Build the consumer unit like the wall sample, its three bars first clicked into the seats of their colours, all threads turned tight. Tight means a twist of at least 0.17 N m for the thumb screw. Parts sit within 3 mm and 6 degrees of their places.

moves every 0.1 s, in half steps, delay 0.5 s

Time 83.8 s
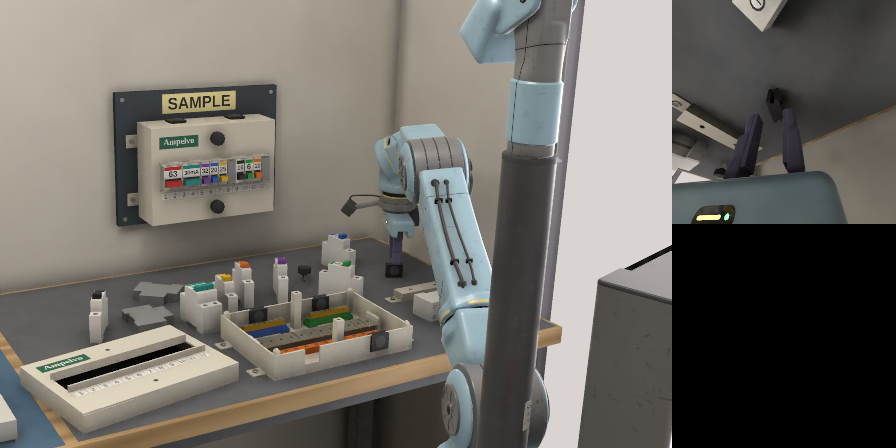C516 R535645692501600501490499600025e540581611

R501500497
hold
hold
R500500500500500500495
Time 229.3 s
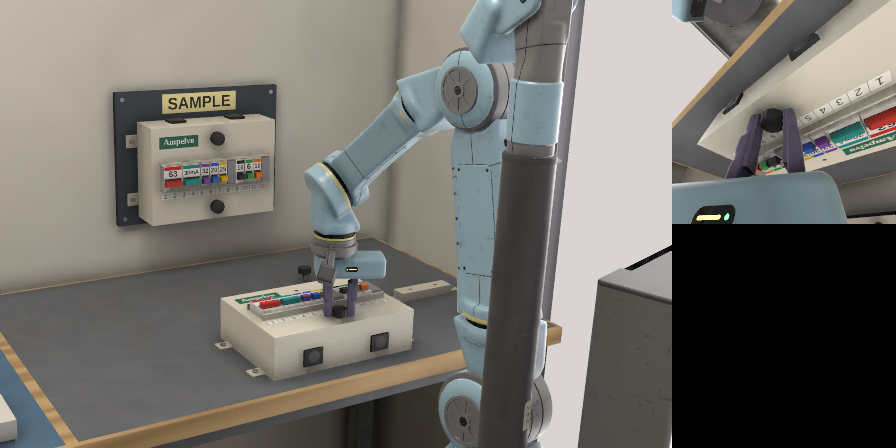C516 R503634593500600501400500506023e546538539

R510500505500604500500
R496500498500464500500
hold
hold
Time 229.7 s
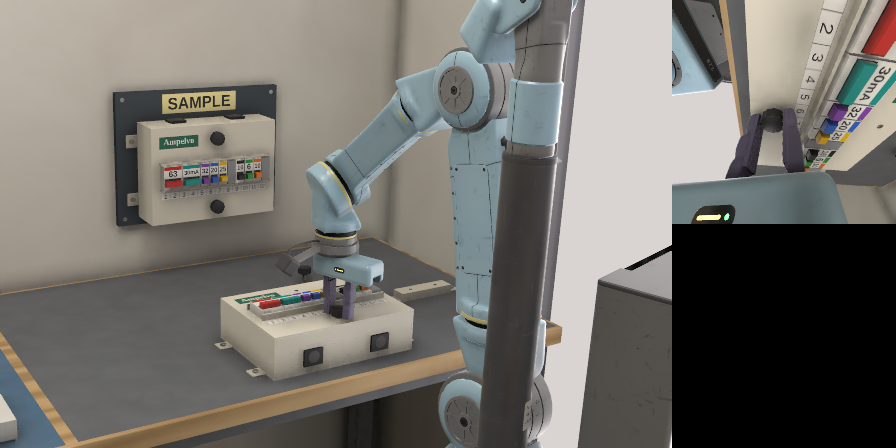C516 R504634595500600501433499574023e545538540

hold
hold
R497498499500508500490
R498498501499518498500
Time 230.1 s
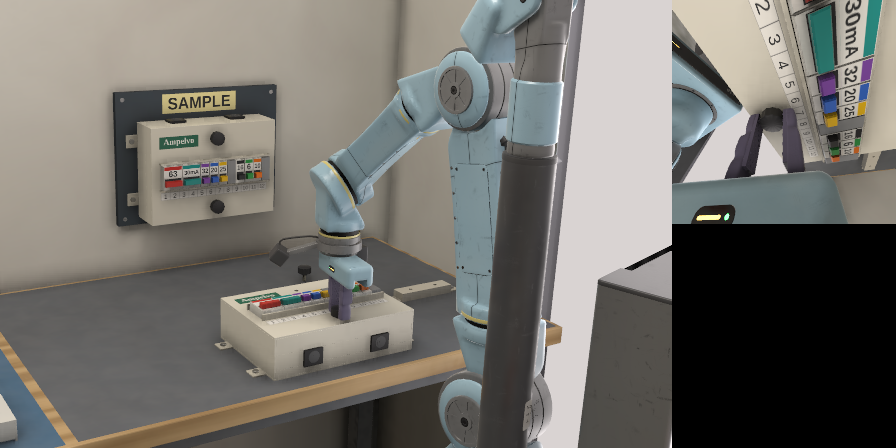C516 R505634596500600501448499586024e546538540

R498496501499532498500
R499496503500542500500
R499496503500544500500
R499496503500540500500
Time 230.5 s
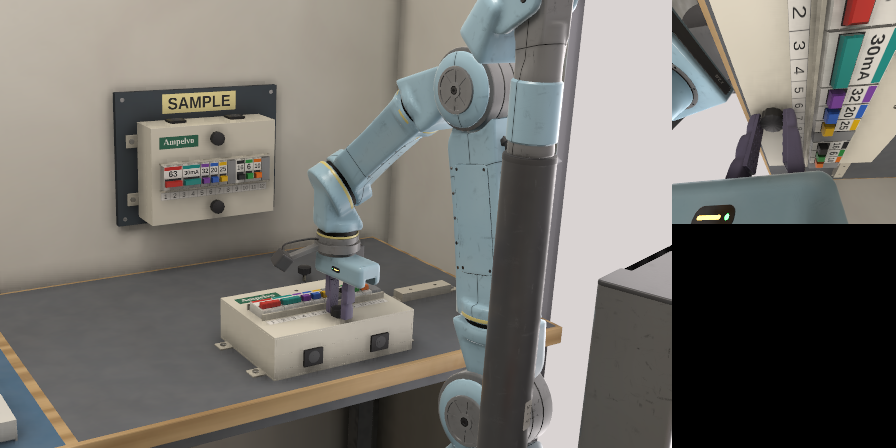C516 R504634595500600501437499578023e545538540

R498496501500526500500
hold
hold
R497496502500504500510
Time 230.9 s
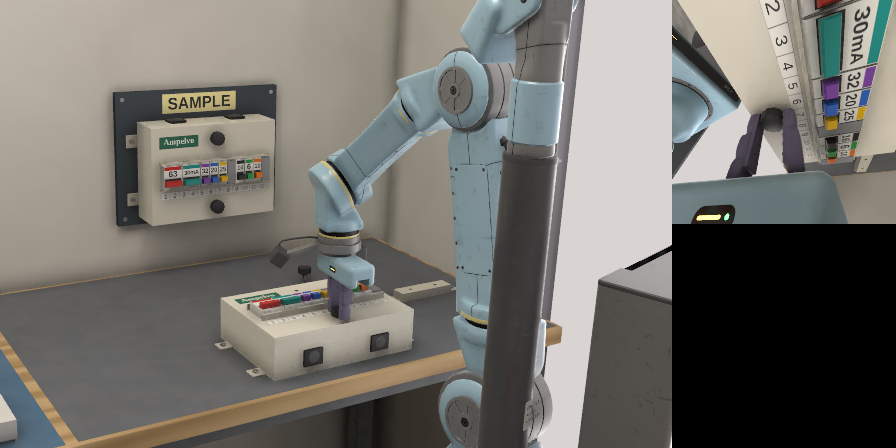C516 R505634595500600501455500589023e545538540

R495496503500504500507
hold
hold
hold
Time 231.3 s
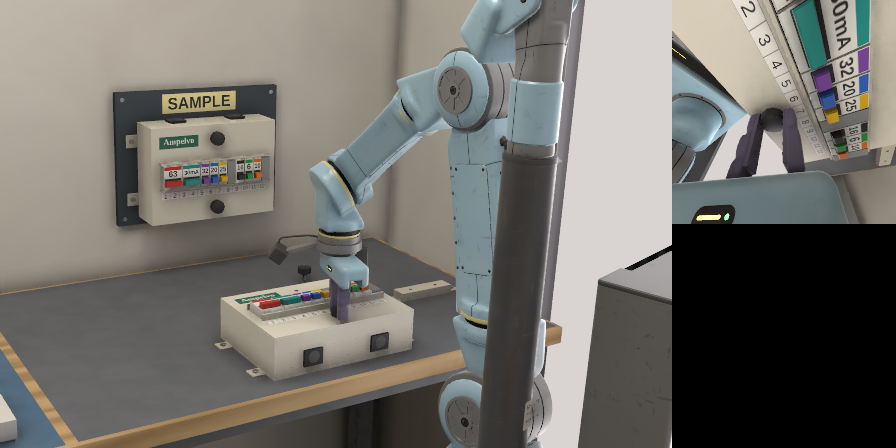C516 R505634596501600500468500595023e545538540

hold
hold
R503482501
R504460502500500500505
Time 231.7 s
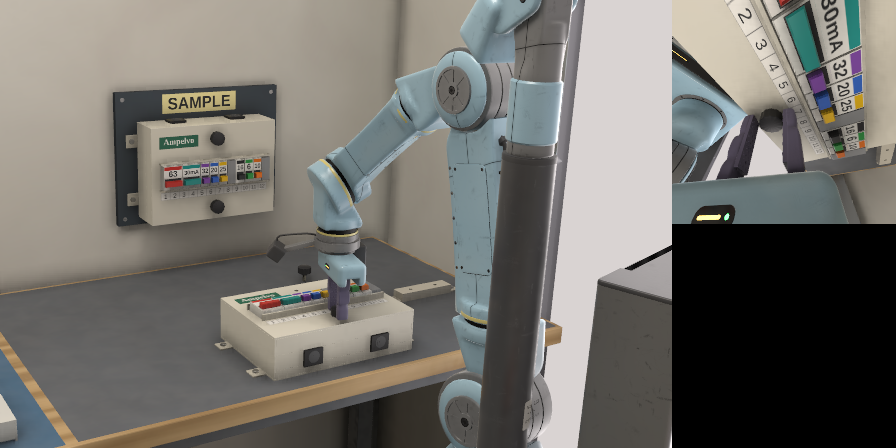C516 R504634596500600500469500595030e545538541

R502450503501498502500
R499454505500492500500
R498468515500478500500
R496484528500464500500
R496494540500452500500
R494496548500440500500
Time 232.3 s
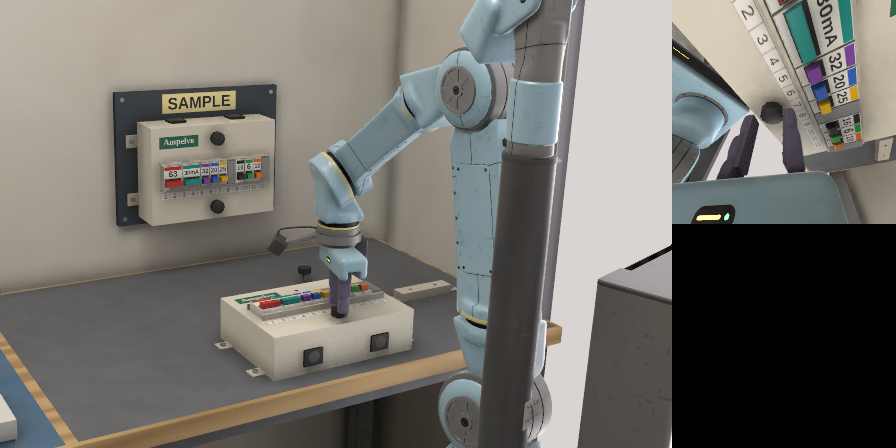C516 R505630596500600501469500595031e547538539

R493498551500436500500
R492500552500434500500
R492500552500434500500
R492500552500436500500
